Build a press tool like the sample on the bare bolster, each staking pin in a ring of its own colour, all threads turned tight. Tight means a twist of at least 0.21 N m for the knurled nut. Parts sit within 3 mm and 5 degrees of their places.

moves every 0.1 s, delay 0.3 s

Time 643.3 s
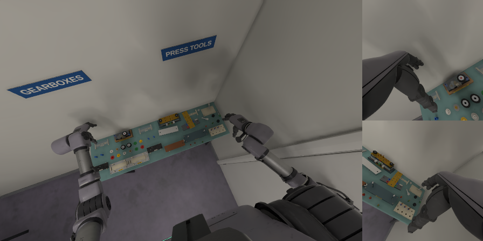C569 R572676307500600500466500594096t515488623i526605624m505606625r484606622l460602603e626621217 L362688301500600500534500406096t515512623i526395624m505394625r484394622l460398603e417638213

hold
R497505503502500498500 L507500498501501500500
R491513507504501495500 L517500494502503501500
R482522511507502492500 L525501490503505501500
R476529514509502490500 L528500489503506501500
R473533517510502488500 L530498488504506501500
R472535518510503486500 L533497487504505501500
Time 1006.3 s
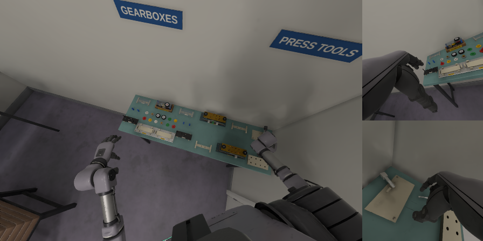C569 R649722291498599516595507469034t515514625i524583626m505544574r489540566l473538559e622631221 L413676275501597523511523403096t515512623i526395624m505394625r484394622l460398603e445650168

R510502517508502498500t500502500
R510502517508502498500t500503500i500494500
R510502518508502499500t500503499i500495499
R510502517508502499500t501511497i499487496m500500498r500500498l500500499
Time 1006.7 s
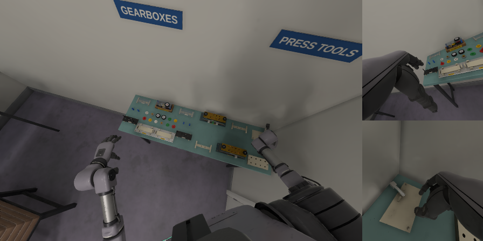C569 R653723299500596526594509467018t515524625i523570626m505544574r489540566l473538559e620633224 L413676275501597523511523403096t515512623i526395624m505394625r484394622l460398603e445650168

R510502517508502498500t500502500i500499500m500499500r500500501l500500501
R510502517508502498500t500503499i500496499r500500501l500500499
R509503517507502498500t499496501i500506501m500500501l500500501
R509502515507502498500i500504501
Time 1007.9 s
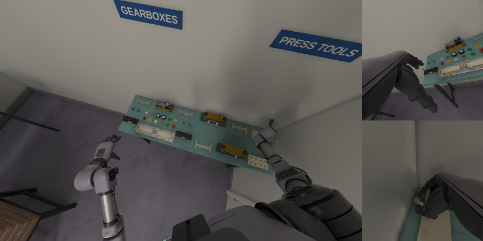C569 R663725317507587549592513464012t515527624i522566626m505543574r489540566l473538560e613638237 L413676275501597523511523403096t515512623i526395624m505394625r484394622l460398603e445650168

R506506504501500500500
R511512507
R508515506
R502513502
R499509499
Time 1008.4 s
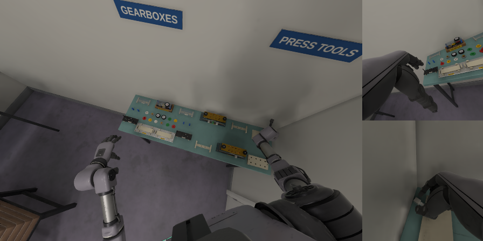C569 R664727317508586550592513464012t515527624i522566626m505543574r489540566l473538560e612638238 L413676275501597523511523403096t515512623i526395624m505394625r484394622l460398603e445650168

hold
Rt500503500i500497500
Rt500504500i500496500
R499502500500500500500t500504500
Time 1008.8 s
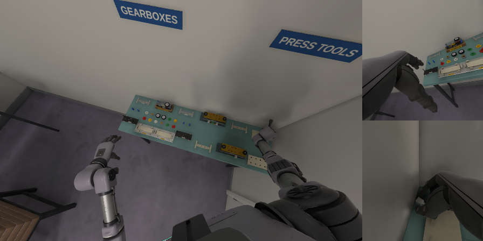C569 R666731318508586550592512464012t515527624i522564625m505543574r489540566l473538560e607639245 L413676275501597523511523403096t515512623i526395624m505394625r484394622l460398603e445650168

Rt500504500i499495500
Ri499495500
Rt500499500i500497500
Rt501504499i500495498r500500499l500500499
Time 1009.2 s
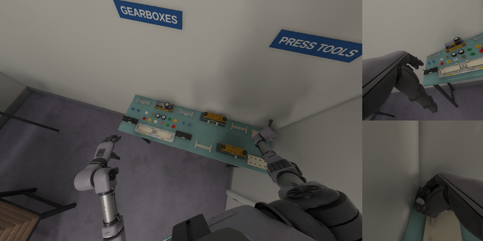C569 R666731318508586550592512464007t515531624i522562626m505543574r489540566l473538560e607640245 L413676275501597523511523403096t515512623i526395624m505394625r484394622l460398603e444650168

Rt501510497i499490496m500500497r500500497l500500497
Rt502514496i499487495
Rm500500497r500500497l500500497
Rt501513496m500500497r500500497l500500498
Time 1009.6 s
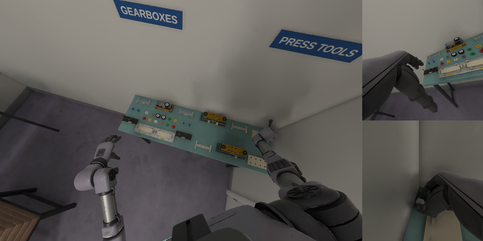C569 R666731319508586550592512464004t515532624i521559625m505543574r489540566l473538559e607640245 L413676275501597523511523403096t515512623i526395624m505394625r484394622l460398603e444650168

Rm500500497r500500497l500500498
Rm500500497r500500497l500500498
hold
Rm500500497r500501497l500501498
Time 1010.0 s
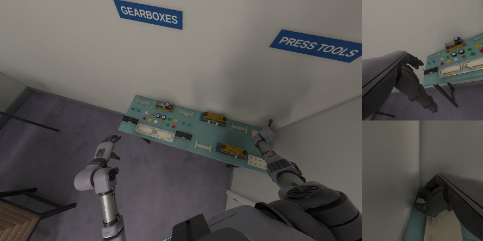C569 R666731319508586550592512464002t515534624i521558625m505544570r489540561l473538556e607640245 L413676275501597523511523403096t515512623i526395624m505394625r484394622l460398603e445650168

R497497498
R493490497m500500497r500501498l500501498
R480487495500501500500t503509497i499490496r500501499l500501498
R464491493500502500500t504504499i500494498m500501498r500501499
R450497491t504506499i499492497r500501499l500501499
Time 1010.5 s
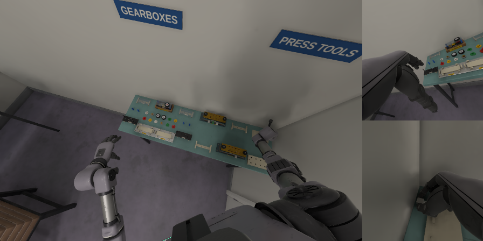C569 R665730319508586550592513464001t513535623i521558625m505544566r488541557l473539553e607640245 L413676275501597523511523403096t515512623i526395624m505394625r484394622l460398603e445650168

R445499489500502500500t503508498i499491497m500501499
R446499489t503511497i499490496
R446499490500502500500t503512496i499488495
R446499490500502501500
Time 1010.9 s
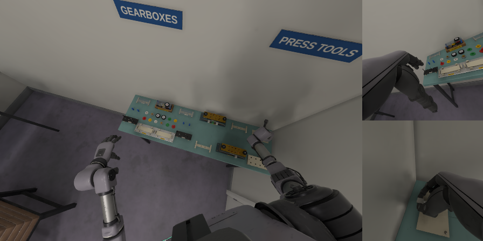C569 R652727316509586550592512462003t514534624i521558625m505544563r488542556l472540551e609641234 L413676275501597523511523403096t515512623i526395624m505394625r484394622l460398603e444650168

R447499490500502501500
R453501491
R464503494500501500500
R478503497t503509497i499490496
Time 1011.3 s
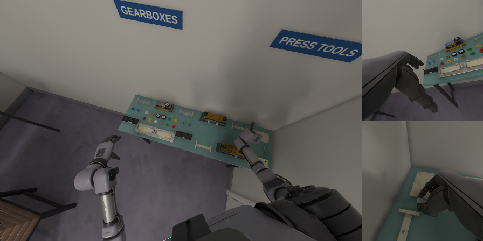C569 R630726311511586549591512459002t514535623i521558625m505545563r488543556l472540551e600645226 L413676275501597523511523403096t515512623i526395624m505394625r484394622l460398603e445650168

R492502499t503505499i499494498
Rt503504499i500496498m500500501r500500501
Rl500500501
Rm500500502
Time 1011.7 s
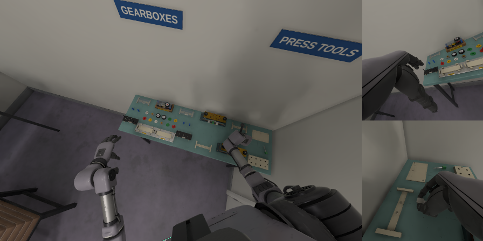C568 R615725310511586549590512458002t514534623i521558625m505545563r488543556l472540551e590648224 L412674277501597523510523403096t515512623i526395624m505394625r484394622l460398603e444648170

R501504500r500500501
R501511500
R500513500t501502500i500497500
Rt499500500i500499500m500500499r500500499
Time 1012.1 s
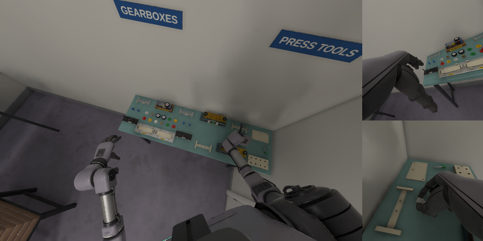C569 R615727308511586549590512458003t515534624i521559625m505545564r488543557l472540552e590649222 L413676275501597523511523403096t515512623i526395624m505394625r484394622l460398603e445650168

R500502500t500499500i500501500
hold
Rt500499500i500502500
Rt500499500i500502500
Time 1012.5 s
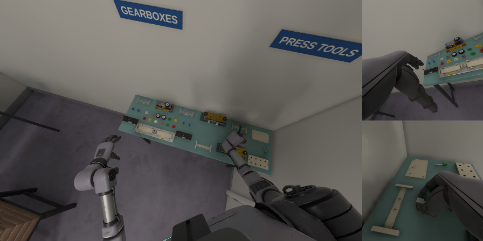C569 R615730308511586549590512458004t515533624i521559625m505545565r488543557l472540552e589650224 L413676275501597523511523403096t515512623i526395624m505394625r484394622l460398603e445650168

Rt500497500i500504500
Rt500496500i500505500
hold
Rt500499500
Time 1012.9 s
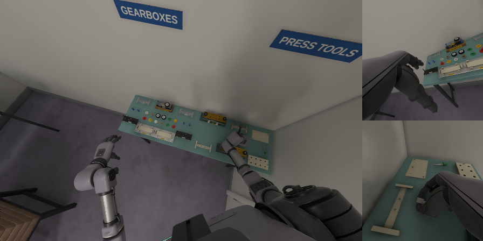C569 R615731308511586549590513458006t515532624i522560625m505545564r488543556l472540552e589650224 L413676275501597523511523403096t515512623i526395624m505394625r484394622l460398603e445650168

R500495500i500503501
R500486500
R500484500i500501500m500499503r500499503l500499502
R500490500t500499500m500499506r500499505l500499504
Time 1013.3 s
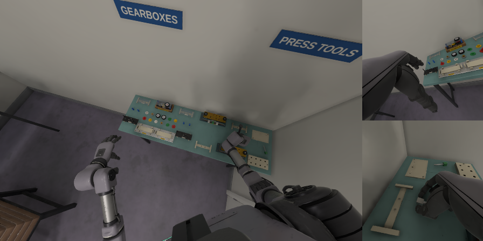C569 R615731308511586549590512458011t515528624i522563624m505545564r488543556l472540552e589650224 L413676275501597523511523403096t515512623i526395624m505394625r484394622l460398603e445650168

R500497500m500500506r500499505l500499505
Ri500500501m500500506r500499505l500499504
Rm500500504r500499505l500499503
R500498500m500499503l500499502
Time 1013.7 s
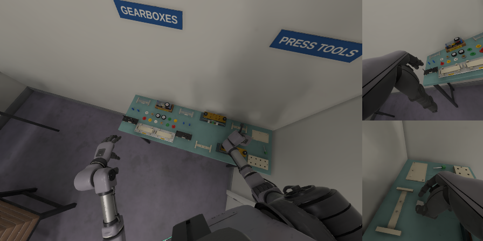C569 R615726308511586549590512458011t515528624i522565625m505544567r488542559l473539554e591649222 L413676275501597523511523403096t515512623i526395624m505394625r484394622l460398603e444650168

R500493500t500499501m500500502
R500492500m500500501
R500495500l500500501
Ri500501500
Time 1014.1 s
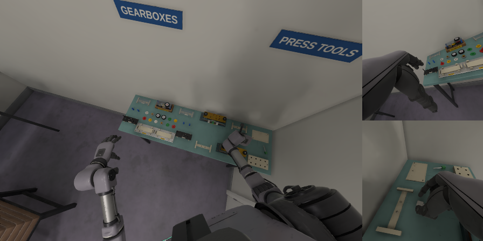C569 R615725308511586549590513458012t515528624i522566626m505544573r489540565l473538558e591649221 L413676275501597523511523403096t515512623i526395624m505394625r484394622l460398603e445650168

R500500500
hold
Rt500499500i500502500m500500501
Rt500491501i501511502m500501511
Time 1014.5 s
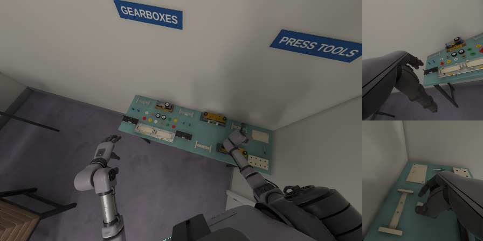C569 R615723308511586549590513458013t515527625i522566626m505544574r489540566l473538560e592648221 L413676275501597523511523403096t515512623i526395624m505394625r484394622l460398603e445650168

Rt500477502i502522502m500514535
Rt500468499i503532499m500537546
Rt501471496m500557535
Rt501483496i502516496m500545515
Rm500527502
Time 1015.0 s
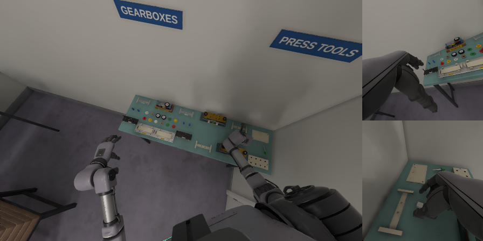C569 R615723308511586549590512458041t514511627i524584628m505550601r489540566l473538560e592648221 L413676275501597523511523403096t515512623i526395624m505394625r484394622l460398603e445650168

hold
Ri500501500
hold
hold
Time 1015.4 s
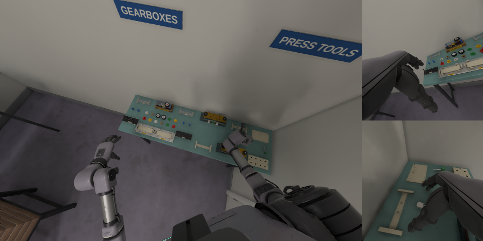C569 R615723308511586549590512458096t515488623i526605624m505604626r489540566l473538560e592648221 L413676275501597523511523403096t515512623i526395624m505394625r484394622l460398603e445650168

hold
R501500500499492500500t500506502i500499501m500499500
R502500501497484500500t500511502i500496501m500496500
R503500500496480500500t500513501i499493501m500492500
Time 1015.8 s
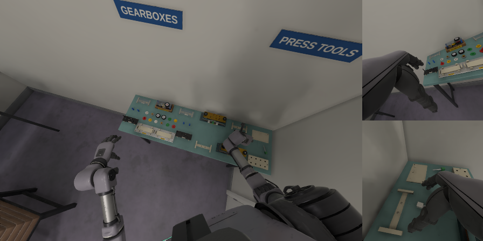C569 R615723308511586549590512458096t515488623i526606624m505606626r489540566l473538560e592648221 L413676275501597523511523403096t515512623i526395624m505394625r484394622l460398603e445650168

R502499501497479500500t500513500i499491500m500490499
R501500501497479500500t500511500i499490500m500489500
R502500501497480500500t499510500i499490500m500490500
R502500502497480500500t500510500i499490500m500490500
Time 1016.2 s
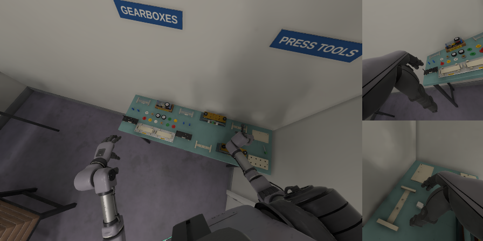C569 R615723308501588547597511477084t516500625i525599626m505600626r489540566l473538560e595647218 L413676275501597523511523403096t515512623i526395624m505394625r484394622l460398603e445650168

R502500501497480499500t500511500i499490500m500490500
R501500501497479499500t500511500i499490500m500489500
R501500501497480499500t500509500i499490500m500489500
R501499502497480499500t500509500i499489500m500489500
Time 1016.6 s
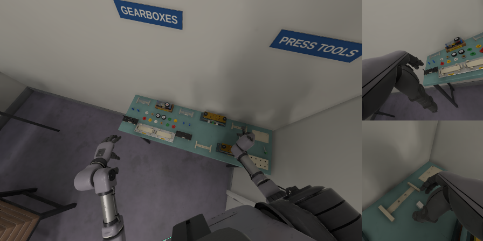C569 R615724309488590541599510505058t515514624i524586625m505587625r489540566l473538560e602644214 L413676275501597523511523403096t515512623i526395624m505394625r484394622l460398603e444650168

R501499502497479498500t500502500i499489500m500489500
R502500502498479498500t500503500i500495500m500495500
R502500501498480498500t500503500i500495500m500495500
R501500501498480498500t500504499i500498499m500499499
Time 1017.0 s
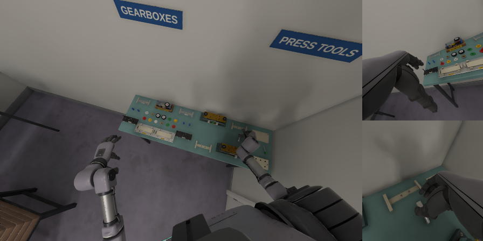C569 R615723309479592532594509533032t515525625i523572625m505572625r489540566l473538560e608640213 L413676275501597523511523403096t515512623i526395624m505394625r484394622l460398603e444650168

R500500502498479497500t500501500i500498500m500499500
R501500502498480497500t500502500i500499500m500499500
R501500502498480497500t500506498i500496499m500496499r500500499l500500498
R501500502498480497500t499500500i500499500m500500501r500499500l500499500
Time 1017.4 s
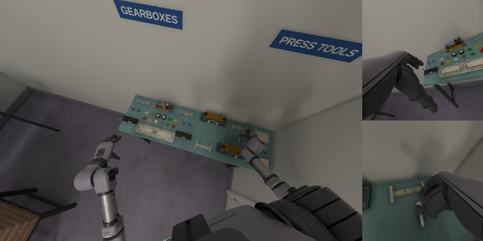C569 R616724309474594523580508559023t515529624i522566625m505567625r489540566l473538560e613637212 L413676275501597523511523403096t515512623i526395624m505394625r484394622l460398603e444650168

R500500501499480497500t500498500m500500501r500500501l500500501
R500499501499480497500r500500501l500500501
R500500501499480497500i500501500
R500500502499479497500
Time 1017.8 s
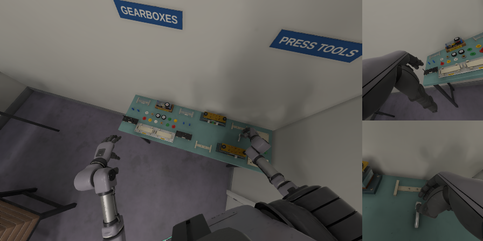C569 R616724310474596512561506579019t515531624i522564625m505565625r489540566l473537559e617634214 L413676275501597523511523403096t515512623i526395624m505394625r484394622l460398603e445650168

R500500502499479497500
R500500501500480497500
R500500501500480496500
R500500501500479496500
